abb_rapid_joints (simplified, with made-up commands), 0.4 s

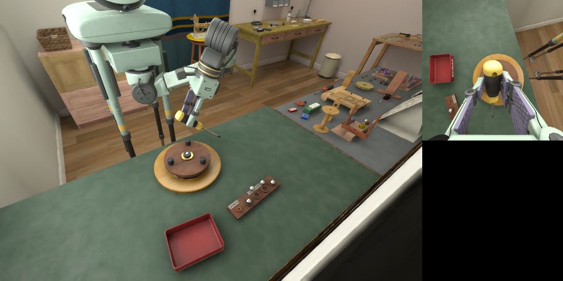R joints -63 106 58 95 47 107 55, 633 12 266, -11 -38 -92, -96 28 0, 32. Torso joints 594. Base. Camera 1083 -218 619, -61 43 -67, 56 83 2
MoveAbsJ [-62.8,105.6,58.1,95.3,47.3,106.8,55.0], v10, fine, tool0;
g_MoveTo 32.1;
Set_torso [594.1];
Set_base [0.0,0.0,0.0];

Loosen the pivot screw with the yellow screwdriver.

MoveAbsJ [-68.0,96.2,60.3,93.3,28.9,101.5,62.5], v100, fine, tool0;
g_MoveTo 0.0;
Set_base [-0.2,0.0,0.0];
